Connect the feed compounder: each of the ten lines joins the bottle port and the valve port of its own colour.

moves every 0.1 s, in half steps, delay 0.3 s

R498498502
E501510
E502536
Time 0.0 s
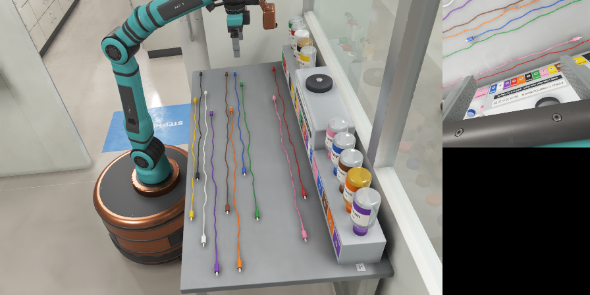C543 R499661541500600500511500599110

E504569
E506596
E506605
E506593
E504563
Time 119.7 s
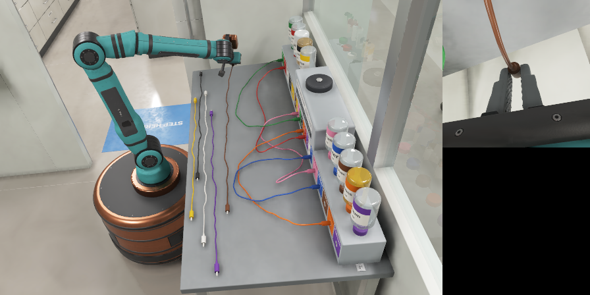C543 R491742657519569570404499527013

R607494373499568498500
R594494353499564498500
R582496341499560499500
R568498332499554499500
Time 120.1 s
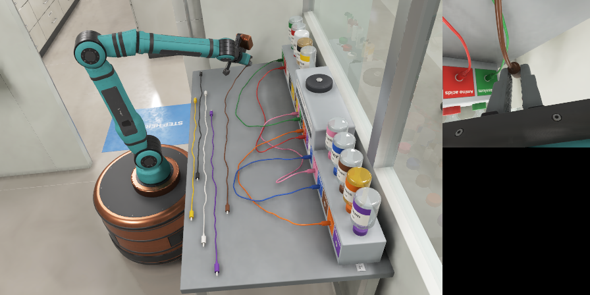C543 R510739644544568559420499561013

R556498328498550499500
R549500326498546499500
R546500325498544499500
R548504325498546499500
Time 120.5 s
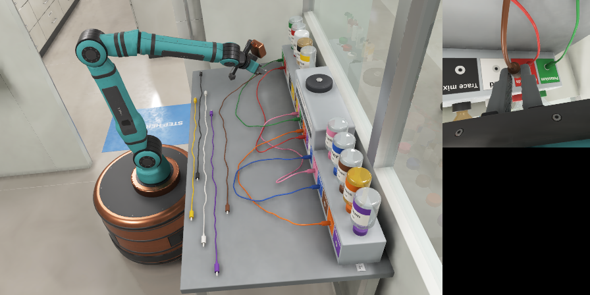C543 R526738617562568539447499585013

R550512330498548499500
R555530360498550499500
R561548397498548499500
R556556439498538500500
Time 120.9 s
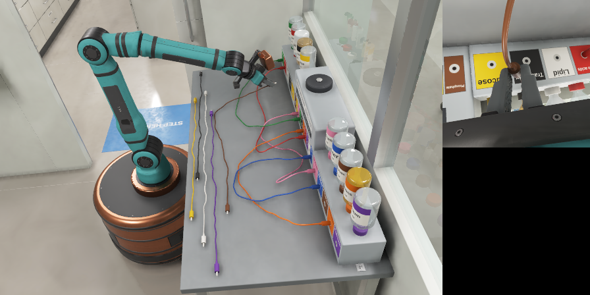C543 R534738590569568523469499595013

R549554471498526500500
R529538491
R514520499
hold
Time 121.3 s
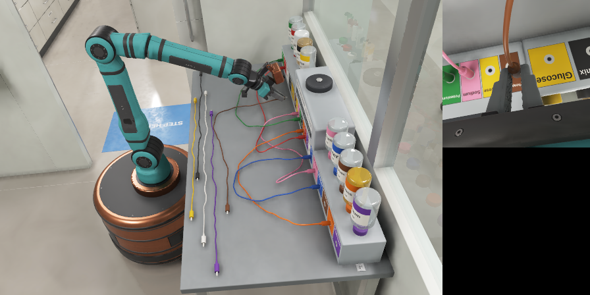C543 R543745574573568506493499600013

hold
hold
R506498500
R512498500
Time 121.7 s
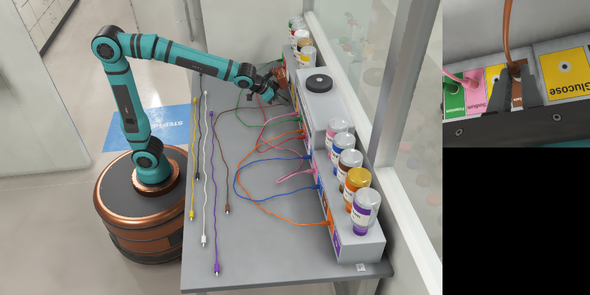C543 R546749574573568502497500600013

R518498501
R522500501
R524498501
R526496501
R524496501
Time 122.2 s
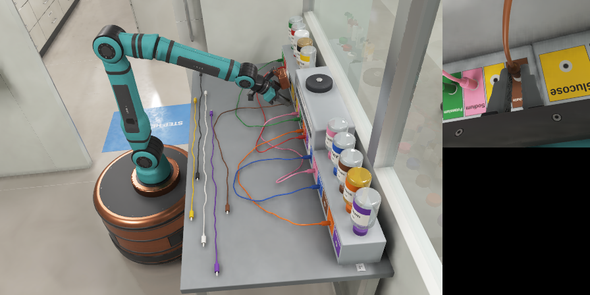C543 R548749574573568502497500600013

R522498501
R518498501
hold
hold
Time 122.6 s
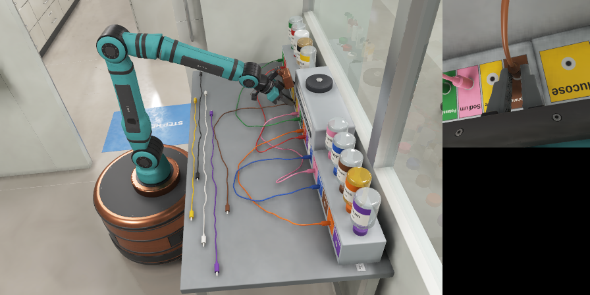C543 R551749574573569503497500600013

hold
R502498500
R498498500
R496498500
hold
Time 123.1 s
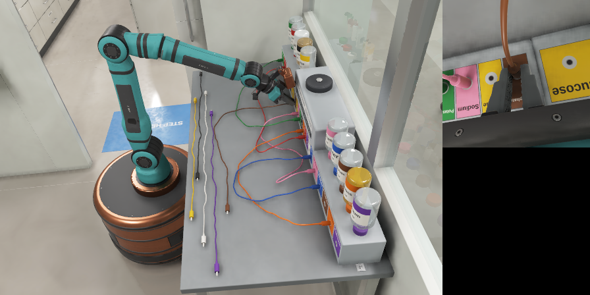C543 R552749574572569502497500600013

hold
R496498500500500500510
R498498500500500500509
hold
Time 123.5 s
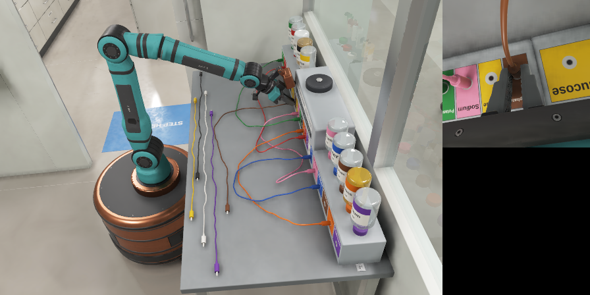C543 R552749574573568502497500600013

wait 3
R496494500
R486484500
R470470499500504500500
R444450498500508500500
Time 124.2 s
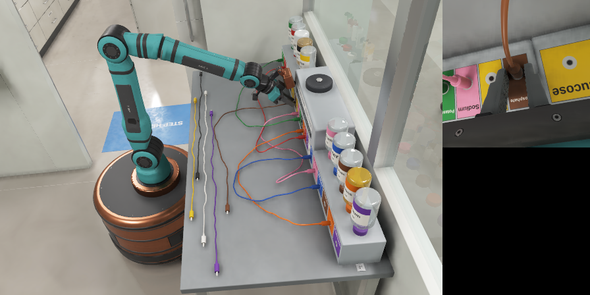C543 R552749574573568502497500600022

R416434495500514500500
R388420492500522498500
R368416480500528500500
R364424450500538500500
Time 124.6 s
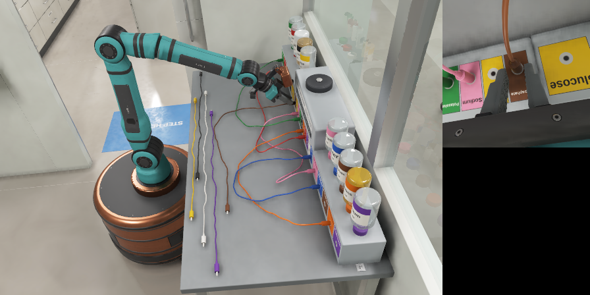C543 R547744573573568501499500600022

R368438415500546500500
R383456379500552500500
R394470355498556500500
R407480340498558500500
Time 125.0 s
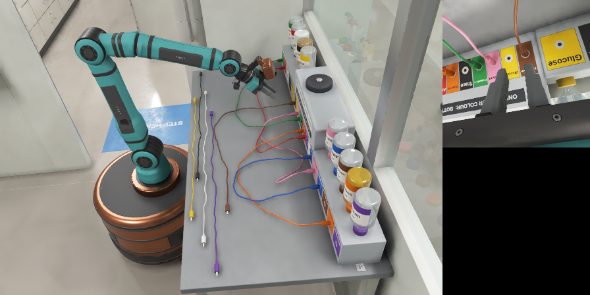C543 R527732569572568489515500599022

R416488332498558501500
R422494329498558501500
R429498325498558501500
R432502323498558501500
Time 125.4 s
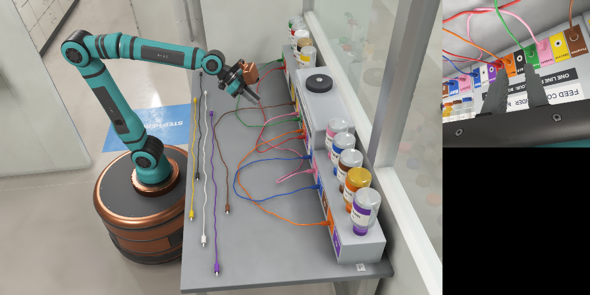C543 R510727547566568469543499590022

R435504322498556501500
R438508321498556501500
R440512322499558501500
R441520323499558502500
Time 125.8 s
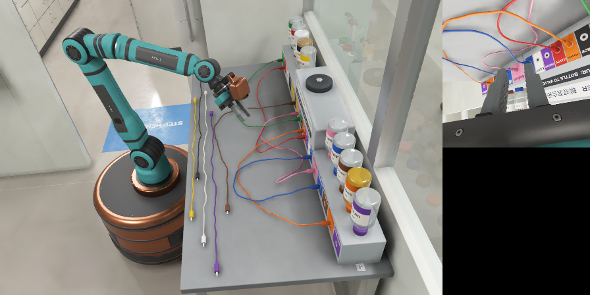C543 R501727523556568452566499576022

R441528326499560502500
R441538328499560502500
R443548334499560502500
R450566348497558501500
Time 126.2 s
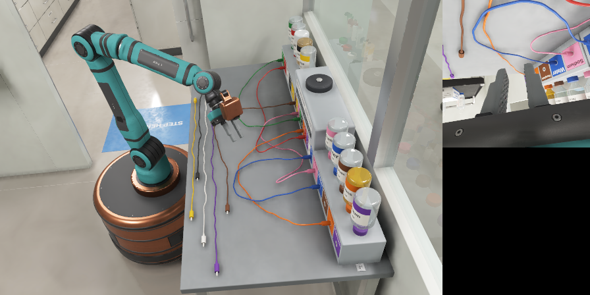C543 R491729496538568438585499552022

R458578369497556501500
R469582404498546501500
R481576438498534500500
R489552467498520500500
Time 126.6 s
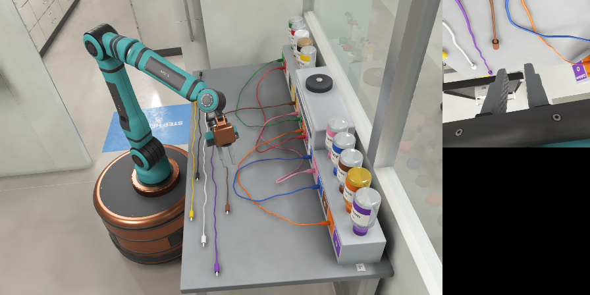C543 R483736469517569429597500523022

hold
hold
hold
hold
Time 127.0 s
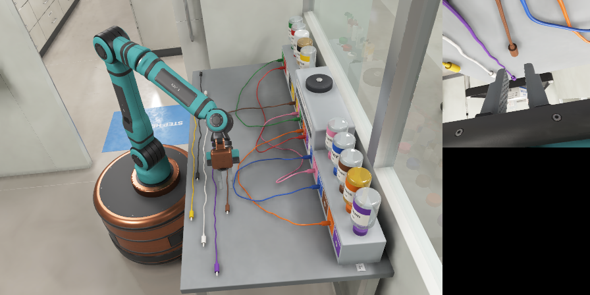C543 R479749456501568427600500501022

hold
hold
hold
hold
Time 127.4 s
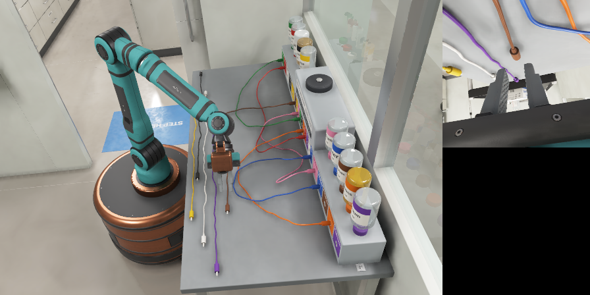C543 R479750456500568427600500500022

R500496504
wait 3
R498502494
R498508486
R498518472
R498526462
R498534456
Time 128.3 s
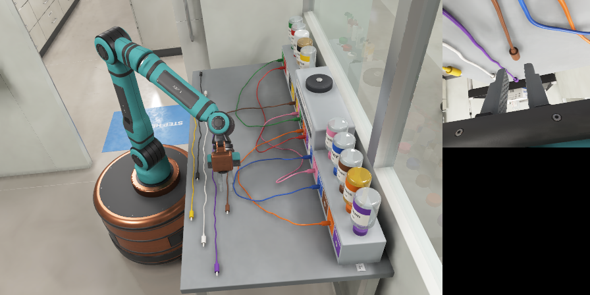C543 R479750456500568427600500500022

R498538456
R498536466
R496528478500502500500
R498518490
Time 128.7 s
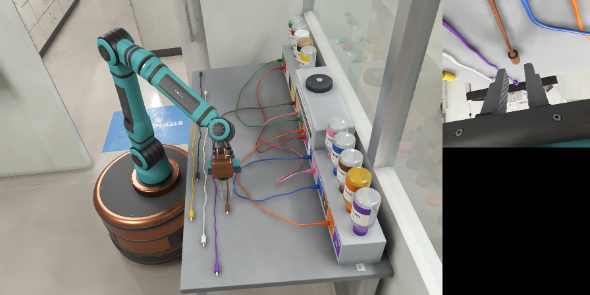C543 R479754451500568427600500500022

hold
R498500500500500500500
R498498502
R498496502500500500478
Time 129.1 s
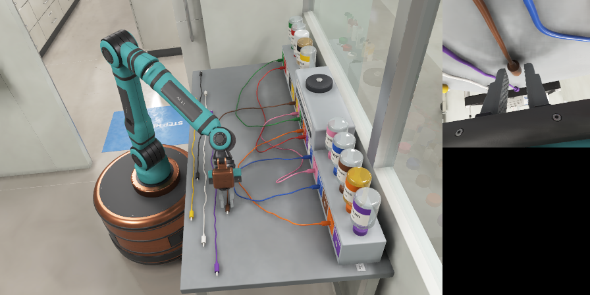C543 R479759446500568427600500500022

hold
hold
R498498502
hold
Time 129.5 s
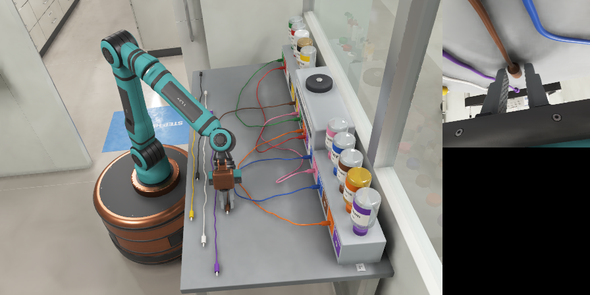C543 R479760446500568427600500500014

hold
R500482502500498500500
R502462500500494500500
R512430500500486500500
R526408498500474500500
R548406493500458500500
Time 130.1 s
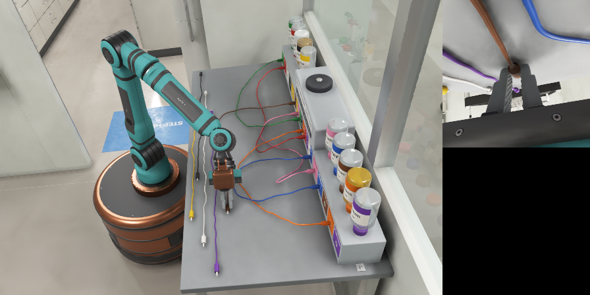C543 R479758446500568427600500501013

R569420490500444500500
R586440488500436498500
R596456486498434498500
R598470485499434498500
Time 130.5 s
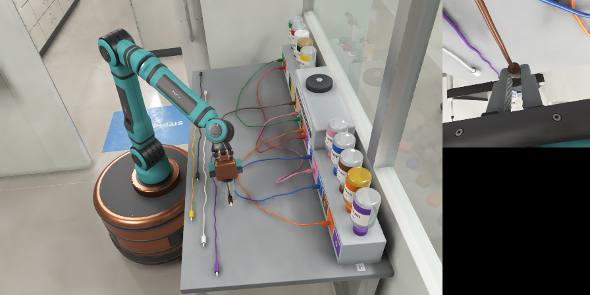C543 R485745445514569429598501519013

R599478483499434497500
R598486484499436497500
R597490485499438497500
R596492485500438497500
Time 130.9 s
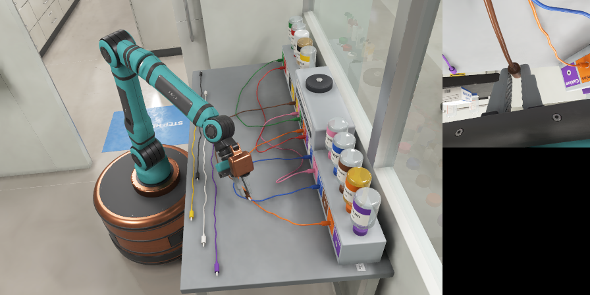C543 R499740443535569437587501549013

R601494485500436497500
R605496485500432497500
R608496485499432496500
R610500485499430496500
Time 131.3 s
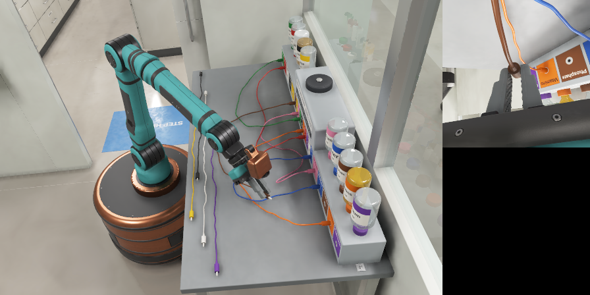C543 R514739440554569452566500575013

R609506487498430496500
R605518490499432498500
R595536495499438498500
R580548499502450498500
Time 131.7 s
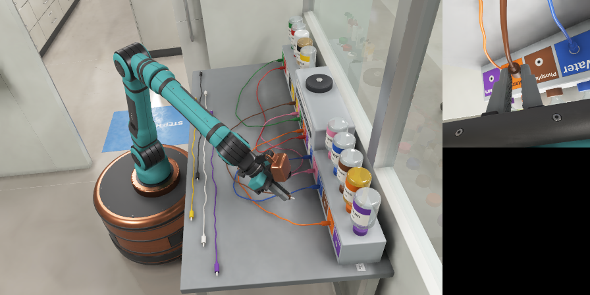C543 R533739437569569478530500595013

R561552500502464498500
R540540502
R522524504500490500500
hold
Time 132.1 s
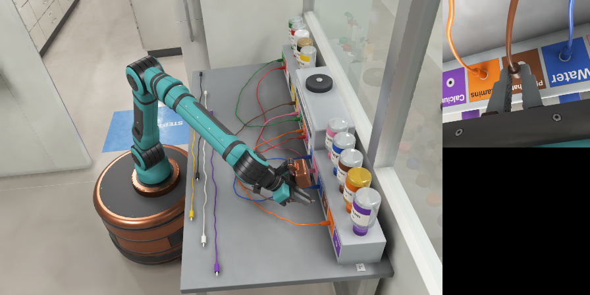C543 R547746436573568499501500600013

hold
hold
hold
R506496502
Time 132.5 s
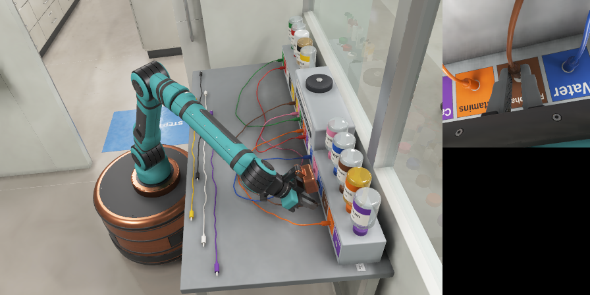C543 R550749436573568502497500600013

R512496502
R518496503
R522496503
R524496503
R526496503
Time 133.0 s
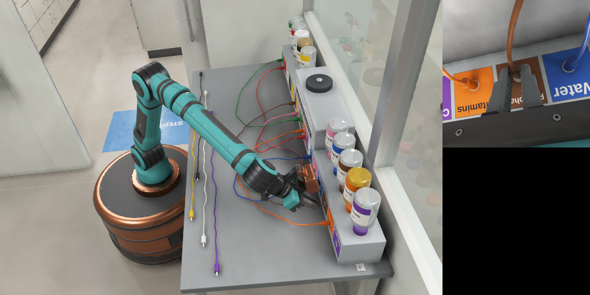C543 R552749436573568502497500600013

R524496503
R522498503
hold
R514498501
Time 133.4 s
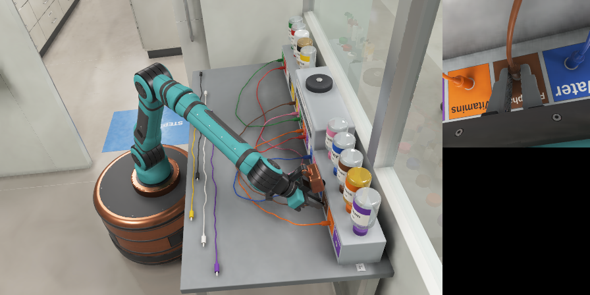C543 R555749436572569503496500600013

hold
hold
R504498502
R498498502
R496498502
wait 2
